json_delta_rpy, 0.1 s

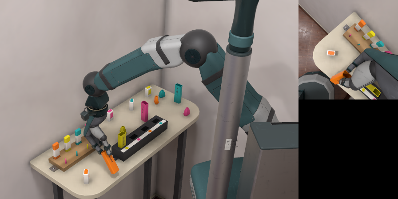R 272 447 85, -43 -47 -77, 53 55 -64, 5, tips 15 32 125, 16 60 127, 6 44 70. Base. Camera -905 455 1083, 82 -10 -56, -10 -99 3

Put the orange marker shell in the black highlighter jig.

{"arm": {"position": {"x": 0.0, "y": 0.0, "z": 1.5}, "grip": 0.00}}
